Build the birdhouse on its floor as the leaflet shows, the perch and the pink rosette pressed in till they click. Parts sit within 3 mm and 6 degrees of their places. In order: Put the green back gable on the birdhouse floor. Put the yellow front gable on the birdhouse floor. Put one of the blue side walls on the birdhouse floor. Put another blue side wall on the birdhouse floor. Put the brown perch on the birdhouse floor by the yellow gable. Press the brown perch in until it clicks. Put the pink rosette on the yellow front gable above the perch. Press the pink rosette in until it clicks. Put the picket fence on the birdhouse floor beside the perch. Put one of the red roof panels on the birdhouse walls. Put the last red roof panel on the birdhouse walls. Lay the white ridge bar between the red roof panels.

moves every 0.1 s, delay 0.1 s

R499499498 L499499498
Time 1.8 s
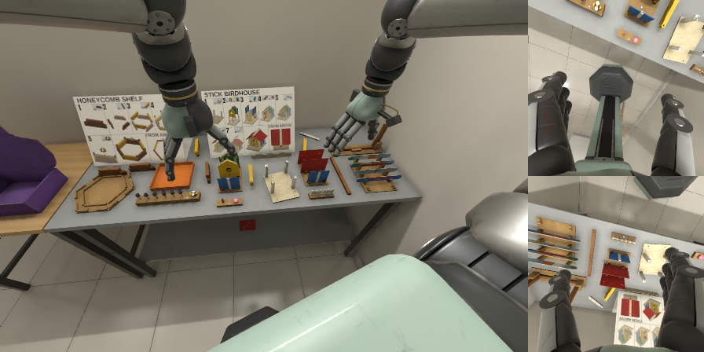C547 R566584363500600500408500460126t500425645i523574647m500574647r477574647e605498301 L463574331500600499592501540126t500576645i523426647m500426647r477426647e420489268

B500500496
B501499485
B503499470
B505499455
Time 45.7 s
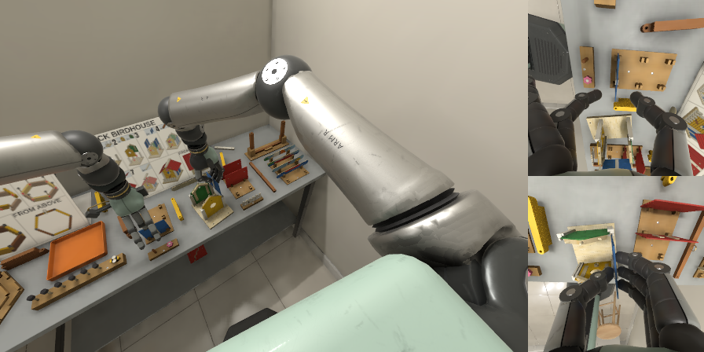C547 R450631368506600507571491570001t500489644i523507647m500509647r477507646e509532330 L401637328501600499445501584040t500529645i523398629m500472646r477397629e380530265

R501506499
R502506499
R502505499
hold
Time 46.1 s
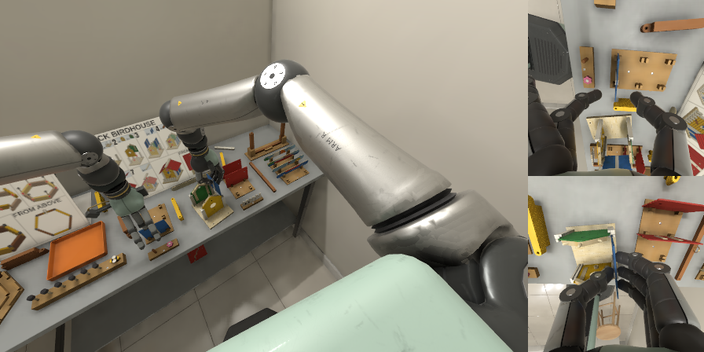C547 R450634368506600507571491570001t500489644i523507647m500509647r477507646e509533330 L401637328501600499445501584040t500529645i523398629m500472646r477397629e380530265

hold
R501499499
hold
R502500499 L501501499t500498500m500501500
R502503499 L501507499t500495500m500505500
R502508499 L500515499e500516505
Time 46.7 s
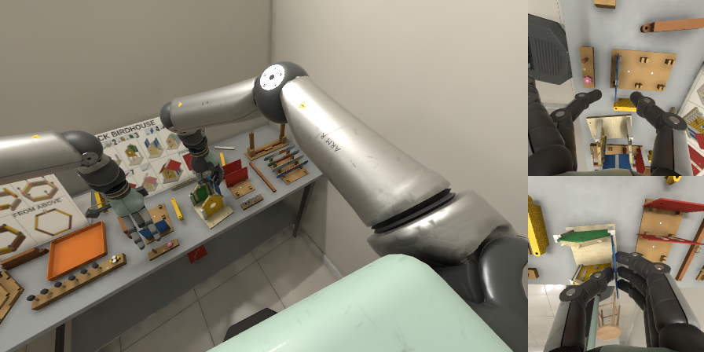C547 R450635368506600507571491570001t500489644i523507647m500509647r477507646e509534331 L401638328501600499445501584039t500529645i523398629m500472646r477397629e380530265

R501514500 L500521499t500495500m500505500e499522505
R501519500 L500523499t500495500m500505500e500523506
R502521499 L501519499t500495500m500504500
R502520499 L501514499t500495500m500505500
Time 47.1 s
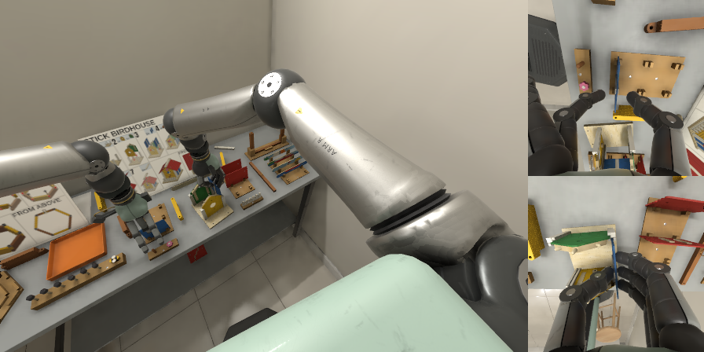C547 R450640368506600507571491570001t500489644i523507647m500509647r477507646e508537331 L401646328501600499445501584028t500524645i523398629m500478646r477397629e379537267

R502517499 L501507499t500495500m500505500
R502513499 Lt500495500
R502509499 Lt500495500m500505500
R502505499 Lt500495500m500505500
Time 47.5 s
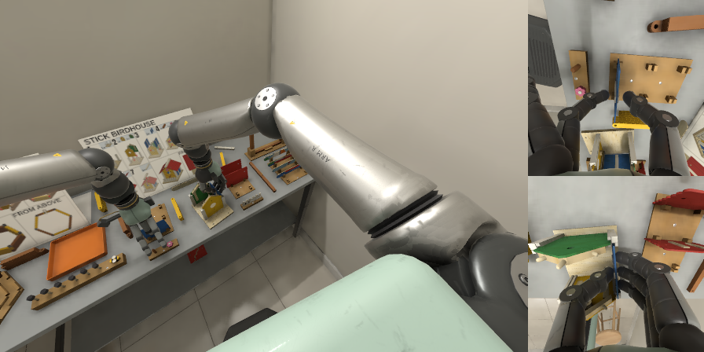C547 R450648368506600507571491570001t500489644i523507647m500509647r477507646e507543331 L401650328501600499445501584017t500518645i523398629m500483646r477397629e379540267

R502502499 Lt500495500m500505500
Lt500495500m500505500
Lt500495500m500505500
Lt500495500m500505500
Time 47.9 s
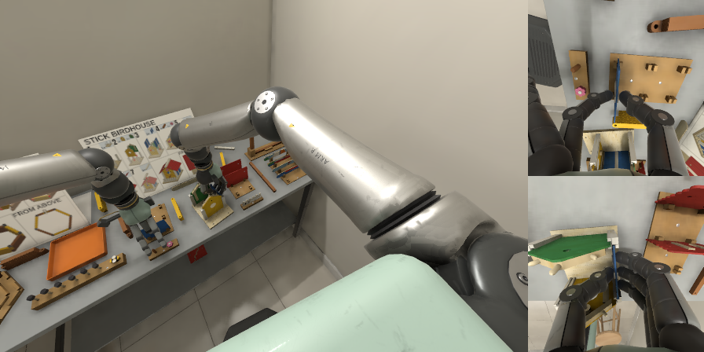C547 R450650368506600507571491570001t500489644i523507647m500508646r477507646e506544331 L401650328501600500445501584006t500513645i523398629m500489647r477397629e379540267

Lt500499499m500502499
Lt500497498i500502502m500506497r500502502
Lt500494497i500506505m500511495r500506505
Lt500492496m500513494
Rt500505498m500494498r500499500 Li500506505r500506505
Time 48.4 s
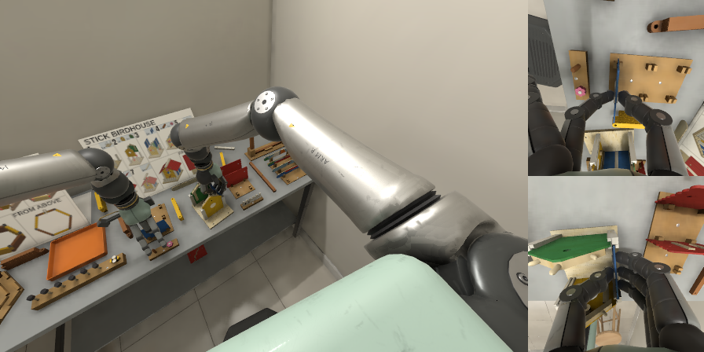C547 R450650368506600507571491570001t500489644i523507647m500508646r477507646e506544331 L401650328501600500445501584002t500511645i523399631m500491646r477399631e379540267

R501497499t500502499i500499500m500498499 L502495499t500492497i500506505r500506505
R501494499t500499500i500501500m500501500r500501500 L502490499i500507505r500507505
R502491499 L502479500i500507505r500507505
R502488499t500499500i500501500m500501500r500501500 L503470501500502501500i500506504r500507504
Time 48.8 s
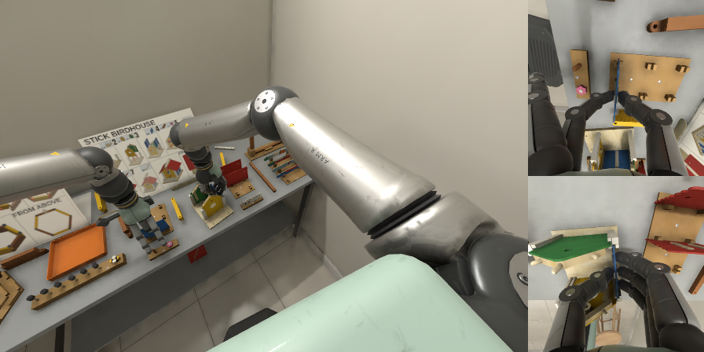C547 R450649368506600507571491570003t500488645i523508647m500509647r477507647e507543331 L401648328501600500445501584001t500510644i523407637m500492646r477407637e379539267

R502477499t500499500i500501500m500501500r500501500 L508464505500509501500i500506504r500507504
R503468500t500497500i500503500m500503500r500503500e503487500 L516463509499517500500
R511470509499500501500t500493500i500508500m500507500r500508500 L523467514499526500500r500506503
R522478518497500501500t500490500i500511500m500510500r500511500 L528473518499533500500e528480521
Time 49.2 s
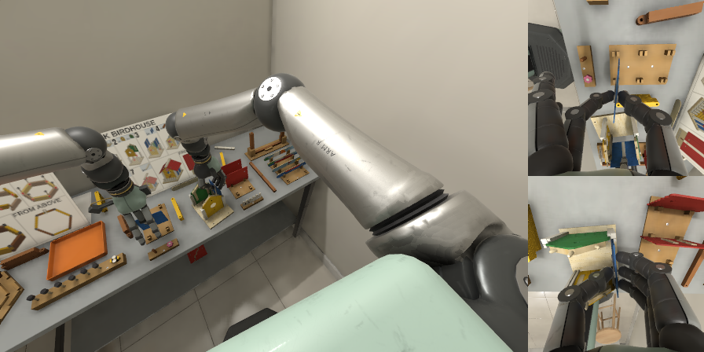C547 R450640368505600508571491570006t500487645i523509647m500511647r477509646e509538331 L404634331500600499457501590001t500510645i523414642m500492646r477415642e381531267

R530484526496501502500t500488500i500513500m500511500r500513500 L532483522498537500500r500505502e535483526
R532488527496501503500t500487500i500513500m500512500r500513500 L533491522499537501500r500504502
R530490526497500503500t500487500i500513500m500512500r500513500 L533496522499538501500
R524490521497500502500t500487500i500512500m500512500r500513500 L531498521499538500500
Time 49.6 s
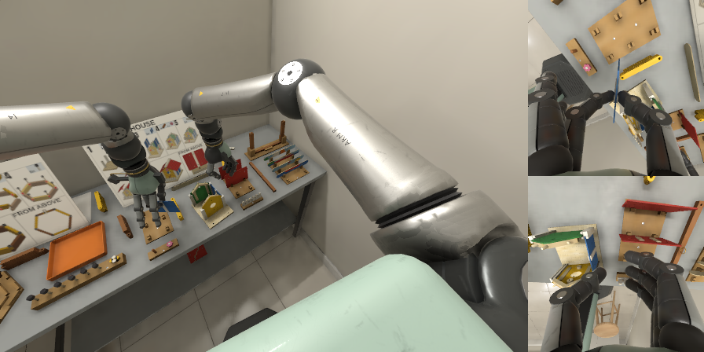C548 R460633378503600503572496569029t500475645i523523647m500523647r477522646e517534335 L416627339499600497508503600001t500510645i523415642m500492646r477420644e393523276

R514494512t500487500i500512500m500512500r500512500 L528501518499535500500
Rt500487500i500512500m500512500r500512500 L525502516500530500500e527508518
Rt500487500i500512500m500512500r500512500 L520502512500524500500e521510514
Rt500487500i500512500m500512500r500512500 L514502509500518500500
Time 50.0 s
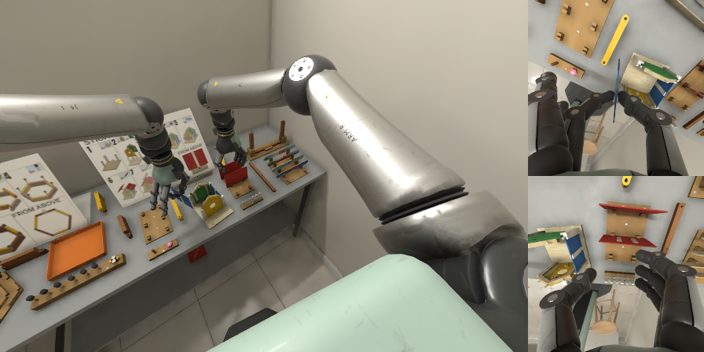C548 R467630384501600500572500569058t500461645i523537647m500537647r477537647e521533336 L429627348498600496556504583001t500510645i523415642m500492646r477422645e407523284

Rt500487500i500512500m500512500r500512500 L510502506500513500500
R501499498t500487500i500512500m500512500r500512500 L507501503500508500500
Rt500488500i500512500m500512500r500512500
Rt500488500i500511500m500511500r500512500 L501499499501501500500
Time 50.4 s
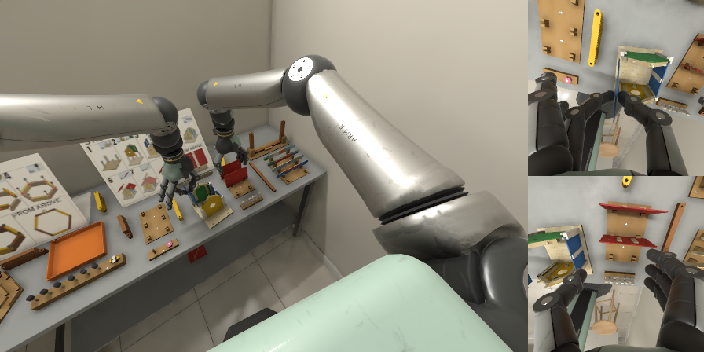C548 R467630384501600500572499570087t500447645i523551647m500551647r477551647e521533336 L434628351497600496572505569001t500510645i523415642m500492646r477422645e413524287

Rt500487500i500511500m500511500r500511500 L500499499
Rt500489499i500509499m500509499r500509499
Rt500494499
Rt500498500r500502500
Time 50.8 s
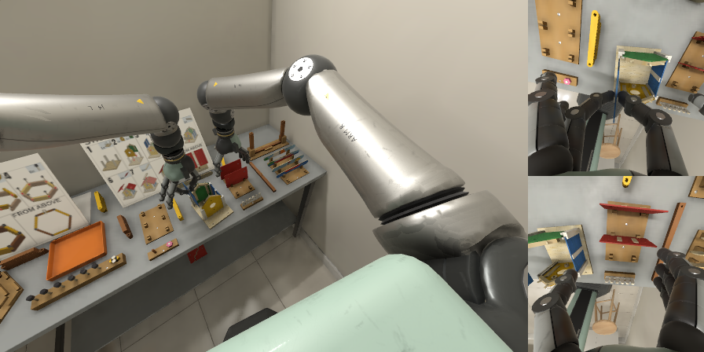C548 R467630384501600500572499570114t500433645i523565647m500565647r477565647e521533336 L434628351497600497573504568001t500510645i523415642m500492646r477422645e413524287

Ri500501500r500501500 L500500498
R500499498 L499500498
hold
hold
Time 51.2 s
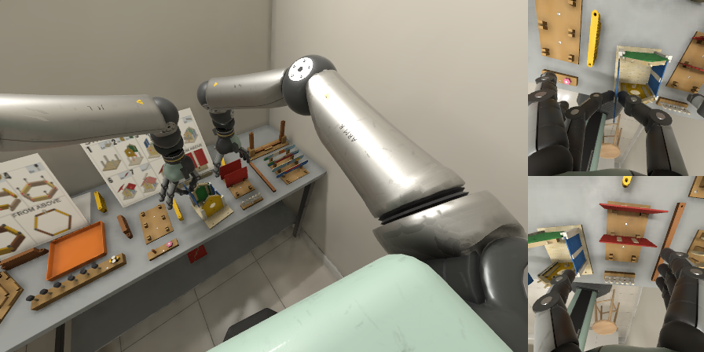C548 R467630384501600500572499570118t500431645i523568646m500567646r477567646e521533336 L434628351497600497573504568001t500510645i523415642m500492646r477422645e412524287

hold
L501501499
L501502500500500501500
L501503501
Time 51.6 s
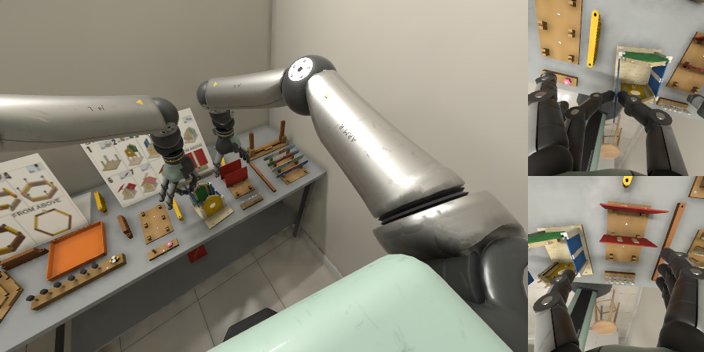C548 R467630384501600500572499570119t500431645i523567647m500567646r477567646e521533336 L434629351497600497573504568001t500510645i523415642m500492646r477422645e413524287

L502503502501500501500
L501502501501500501500
hold
hold
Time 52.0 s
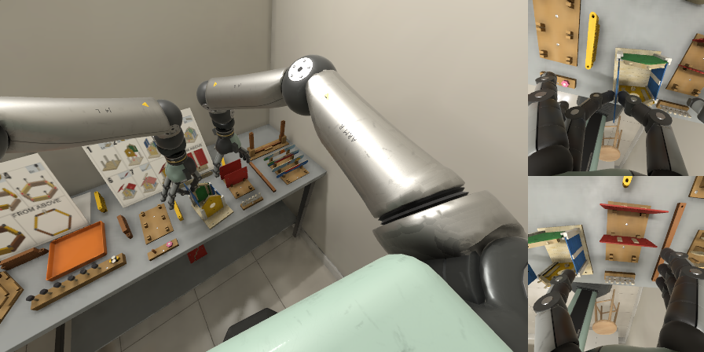C548 R467630384501600500572499570119t500431645i523567647m500567646r477567646e521533336 L434630352495600498573505568001t500510645i523415642m500492646r477422645e414525288

hold
L501500498
L501502499
L500504499
L500505499500499501500
L500505498
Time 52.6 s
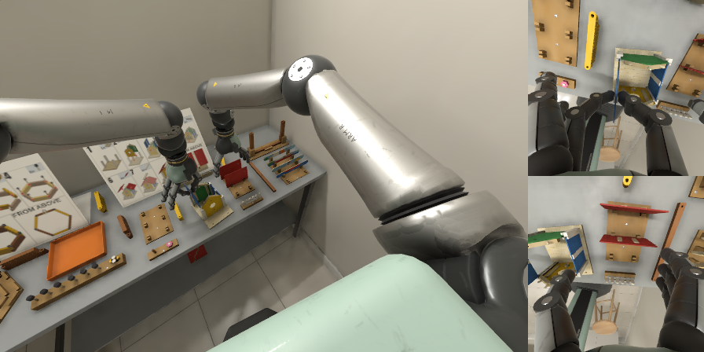C548 R467630384501600500572499570119t500431645i523567647m500567646r477567646e521533336 L434631352495600498573505568001t500510645i523415642m500492646r477422645e414526288

L500505498500500500500
Le499508502
hold
R500500498
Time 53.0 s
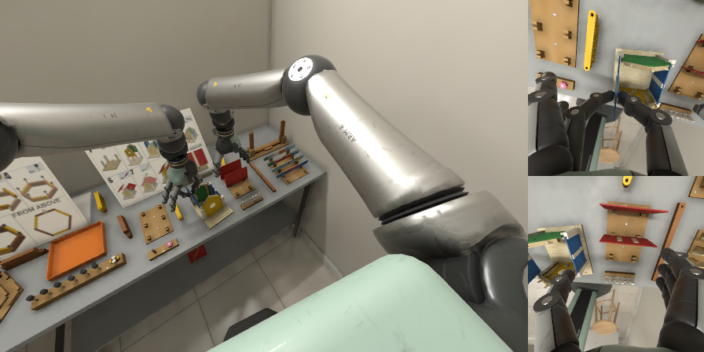C548 R466630384501600500572499570119t500431645i523567647m500567646r477567646e520533336 L434633352495600498573505569001t500510645i523415642m500492646r477422645e414528289

hold
R501499498
L501496499
L500492499
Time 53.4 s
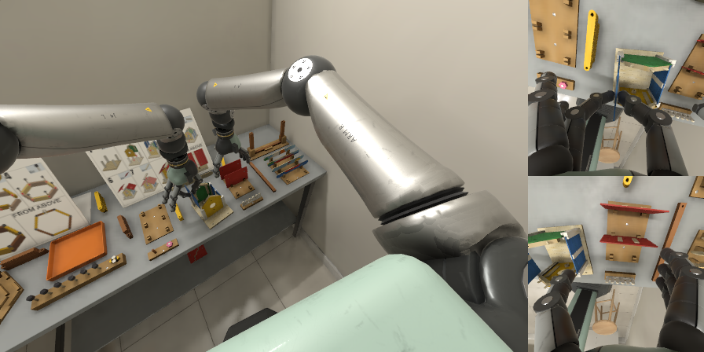C548 R466630384501600500572499570119t500431645i523567647m500567646r477567646e521533336 L434634352495600498573505569001t500510645i523415642m500492646r477422645e414528289

L500491499498500498500
L500493499495500496500
L500497499494500494500
L500500499494500494500
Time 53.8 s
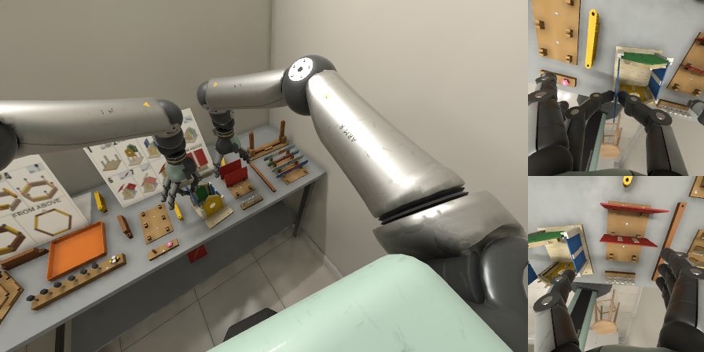C547 R467630384501600500572499570119t500431645i523567647m500567646r477567646e521533336 L434631352498600494573506569001t500510645i523415642m500492646r477422645e415528289

L500500499496500496500
hold
hold
hold
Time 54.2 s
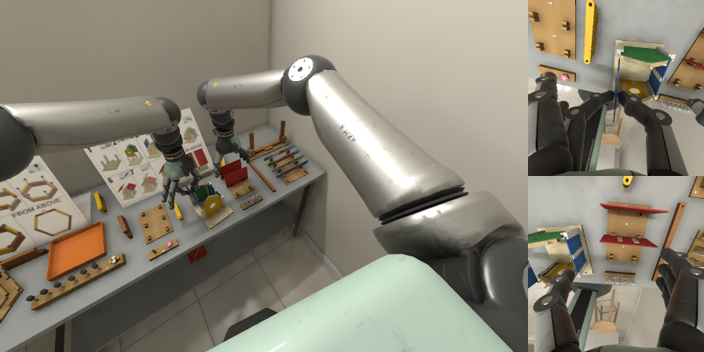C548 R467630384501600500572499570119t500431645i523567647m500567646r477567646e521533336 L434631352504599488573505568001t500510645i523415642m500492646r477422645e417530290

hold
L500498499
L500497498501500502500
L500497498504500504500
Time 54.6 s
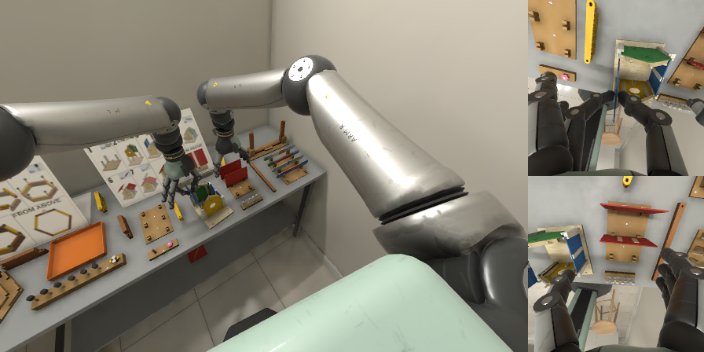C548 R467630384501600500572499570119t500431645i523567647m500567646r477567646e521533336 L434630352503599488573505568001t500510645i523415642m500492646r477422645e417530290

L501498498506500505500
L501499498506500505500
L501499498505500504500
L501499498503500503500
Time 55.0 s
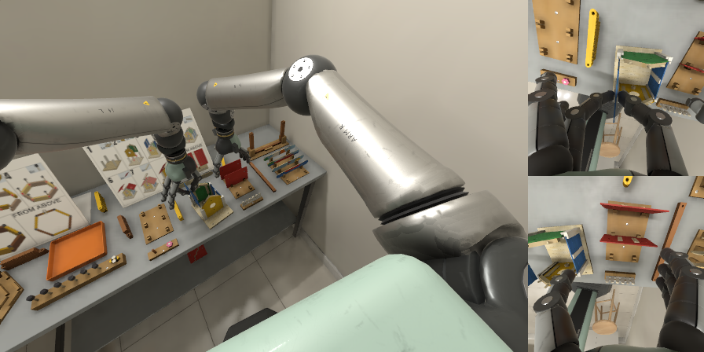C547 R467630384501600500572499570119t500431645i523567647m500567646r477567646e521533336 L434630352496600496573505568001t500510645i523415642m500492646r477422645e414527289

hold
hold
hold
L500501499499501499500
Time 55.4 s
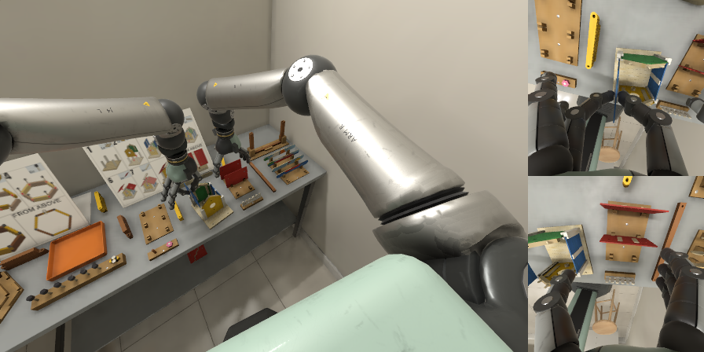C548 R467630384501600500572499570119t500431645i523567647m500567646r477567646e521533336 L434630352494600498573506569001t500510645i523415642m500492646r477422645e414526288

L500502499498501498500
hold
hold
hold
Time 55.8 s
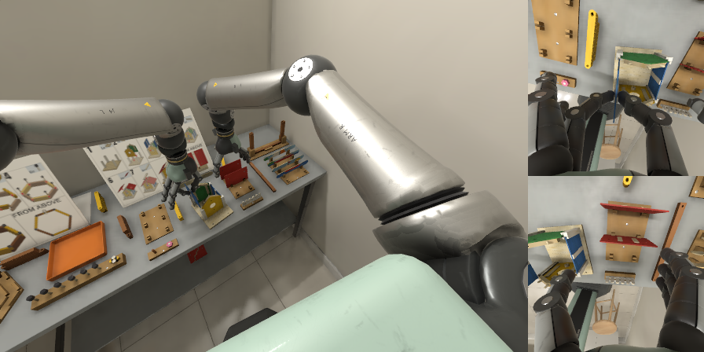C548 R467630384501600500572499570119t500431645i523567647m500567646r477567646e521533336 L434631352496600496573506568001t500510645i523415642m500492646r477422645e415527289

L500501498500499499500
L500502498
L500504498
L500505499
L500506499
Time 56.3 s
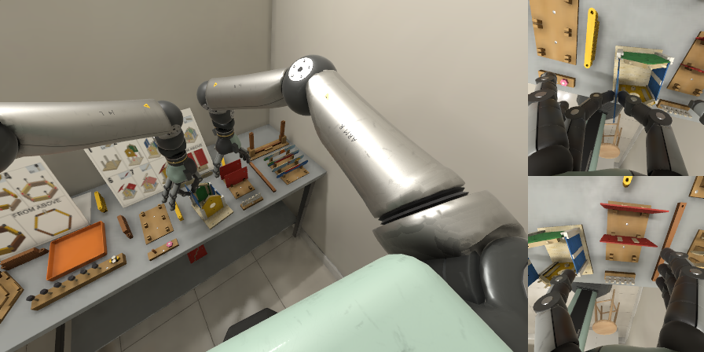C548 R467630384501600500572499569119t500431645i523567647m500567646r477567646e521533336 L434632352497600496573505568001t500510645i523415642m500492646r477422645e414528289

L501505499
hold
L500500498
hold
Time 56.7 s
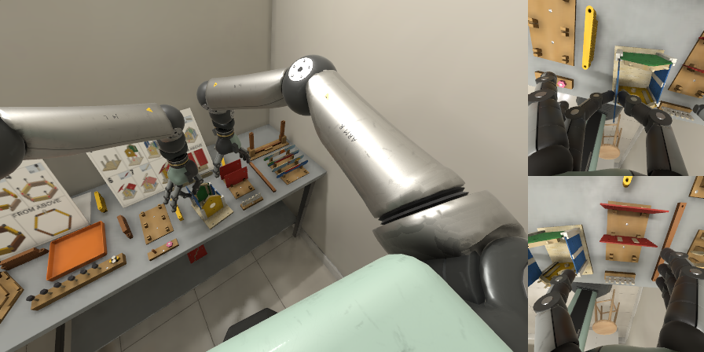C548 R467630384501600500572499570119t500431645i523567647m500567646r477567646e521533336 L435634352497600496573505568001t500510645i523415642m500492646r477422645e414530289

hold
L500503499
L500508499
L500514498
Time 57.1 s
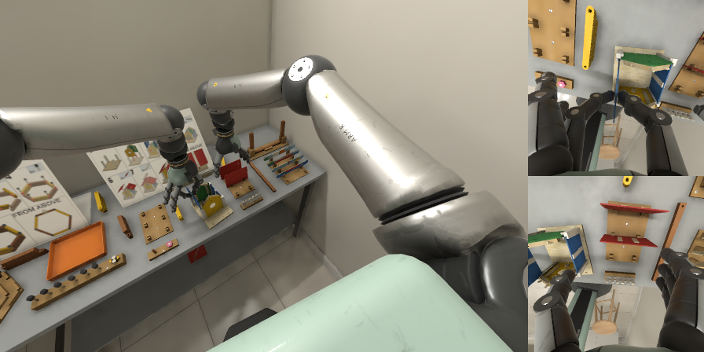C548 R467630384501600500572499570119t500431645i523567647m500567646r477567646e521533336 L434635352497600496573505568001t500510645i523415642m500492646r477422645e414530290

L500519498
L500521498e500521504
L500521498e500524504
L499518498
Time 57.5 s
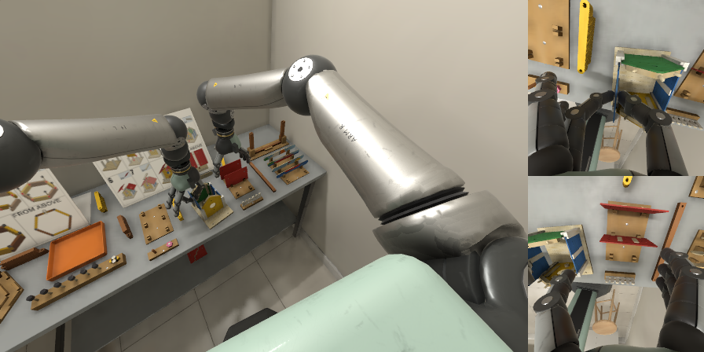C548 R467630384501600500572499570119t500431645i523567647m500567646r477567646e521533336 L434643352497600496573505568001t500510645i523415642m500492646r477422645e414536291

L500514499
L500509499
L500505498
hold
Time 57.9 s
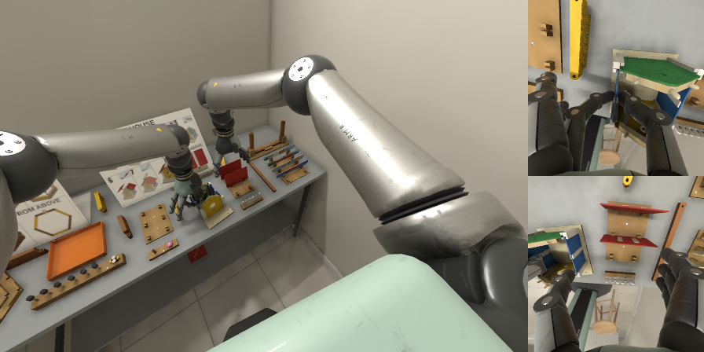C548 R467630384501600500572499570119t500431645i523567647m500567646r477567646e521533336 L434649352497600495573505568001t500510645i523415642m500492646r477422645e414541291

hold
L500498499t500494497m500509496
L500497499t500498499m500503499
L500493499t500501500m500499500
